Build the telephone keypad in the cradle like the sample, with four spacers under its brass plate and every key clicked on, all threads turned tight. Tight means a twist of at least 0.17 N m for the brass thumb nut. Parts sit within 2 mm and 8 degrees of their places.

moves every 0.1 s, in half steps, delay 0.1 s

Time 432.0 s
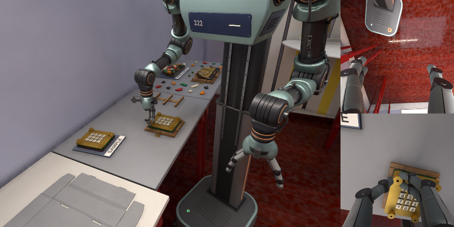C533 R466644464500600500525500597010t500484646i512512647m488512646e511566526 L557629359500600500585500448126t500575645i512426647m488426647e614576414

hold
Rt500514494i500489496
hold
Rt500512495i500490497m500492497
R500498502t500506498i500496499m500496499
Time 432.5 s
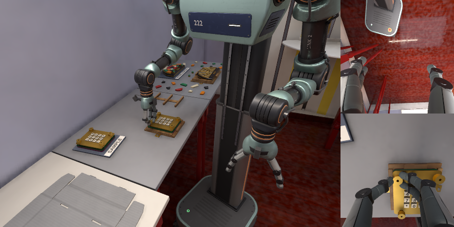C533 R466644464500600500539500592010t500485645i512512647m488512646e511566526 L557629359500600500585500448126t500575645i512426647m488426647e614576414

R500498502500498500500t500499500i500500499m500501500
R500498502500492500500t500498500i500502500m500502500
R500498502500486500500t500497500i500503500m500503500
R500498502500458500500t500497500i500504500m500504500
R500496502500418500500t500496500i500506500m500506500
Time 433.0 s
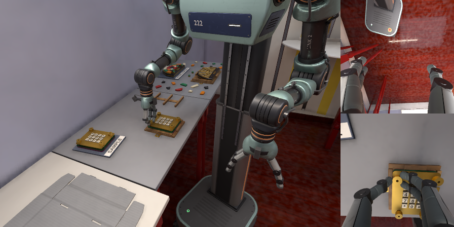C533 R466644464500600500530500595016t500481646i512514647m488514647e511566526 L557629359500600500585500448126t500575645i512426647m488426647e614576414

R502496500500394500500i500504500
R502498498500388500500t500499500m500503500
R500500498500388500500t500501500
R500500500500390500500
R500498500500388500500
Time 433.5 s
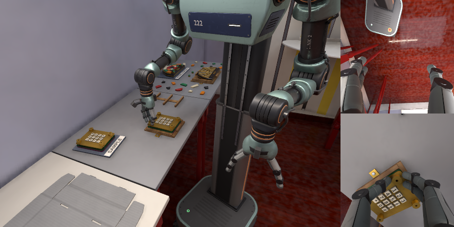C533 R466644464500600500436500577023t500479646i512519647m488519647e511565527 L557629359500600500585500448126t500575645i512426647m488426647e614576414

R500498500500386500500
R500498500500386500500
R502500500500388500500
R502500500500386500500
R500498500500388500500
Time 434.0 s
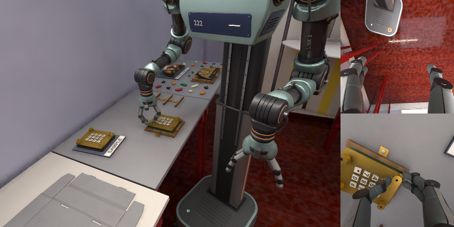C533 R466644464500600500402500481023t500479646i512519647m488519647e511565527 L557629359500600500585500448126t500575645i512426647m488426647e614576414

R500498500500386500500
R500498500500388500500
R500500500500386500500
R502500500502388500500
R502498500502390500500
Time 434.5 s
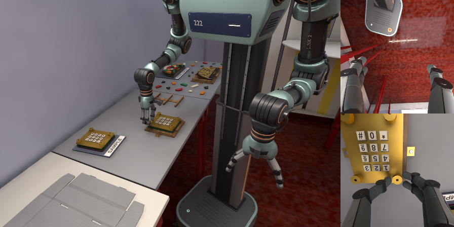C533 R466644464500600500470500405023t500479646i512519647m488519647e510565527 L557629359500600500585500448126t500575645i512426647m488426647e614576414

R500498498500390500500
R500498498500386500500
R500500500500386500500
R500500500500386500500
R502500500500388500500
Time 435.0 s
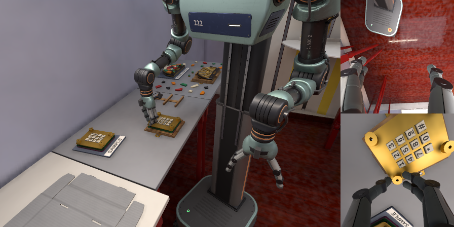C533 R466644464500600500576500435023t500479646i512519647m488519647e510565527 L557629359500600500585500448126t500575645i512426647m488426647e614576414

R502498500500386500500
R500498500500386500500
R500498500500388500500
R500500500500386500500
R500500500500388500500
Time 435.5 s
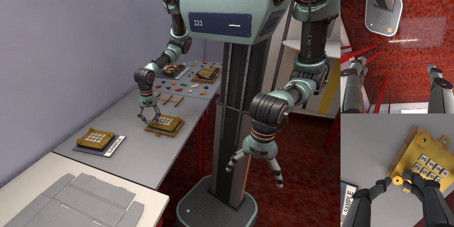C533 R466644464500600500597500524023t500479646i512519647m488519647e510565527 L557629359500600500585500448126t500575645i512426647m488426647e614576414

R500498500500408500500
R502498500500452500500
hold
hold
hold
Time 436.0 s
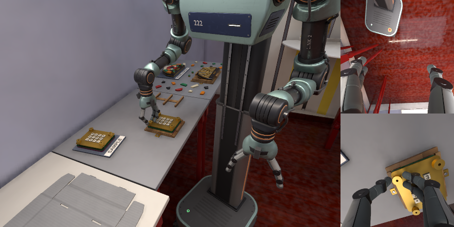C533 R466644464500600500571500570023t500479646i512519647m488519647e510565527 L557629359500600500585500448126t500575645i512426647m488426647e614576414

Rt500506500i500494500m500494500
R500500500500502500500
R500500500500504500500t500506500i500494500
Rt500500499i500493499m500494499
R502500502500502500500t500505498i500497499m500497499
R502502500500504500500t500510496i500494497m500494498
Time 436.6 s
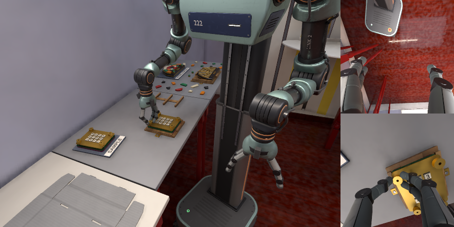C533 R466644464500600500573500569015t500482646i512513647m488514647e510565527 L557629359500600500585500448126t500575645i512426647m488426647e614576414

R500502500500506502500t500516494i500492496m500492496
R500500500500516500500t500516494i500491496m500491496
R502500500500552500500m500490496
R502500500500592500500
R502498500500610500500
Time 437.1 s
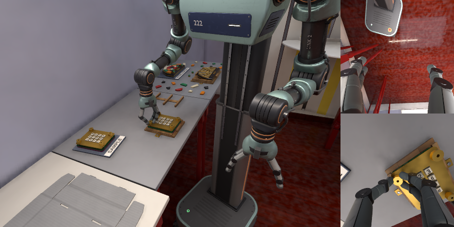C533 R466644464500600500589500545011t500485646i512512646m488514646e510565527 L557629359500600500585500448126t500575645i512426647m488426647e614576414

R502498500500610500500
R502498500500612500500
R502498498500612500500
R502498498500614500500
R500498498500614500500
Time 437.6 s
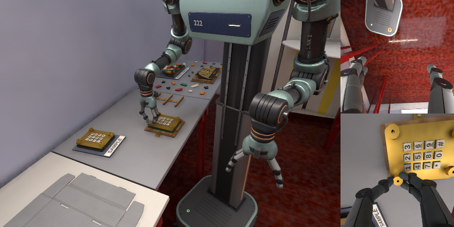C533 R466644464500600500583500444011t500485646i512512646m488514646e511565527 L557629359500600500585500448126t500575645i512426647m488426647e614576414

R500498498500614500500
R500498498498612500500
R500498500498612500500
R498498500500612500500
R498498500502612500500
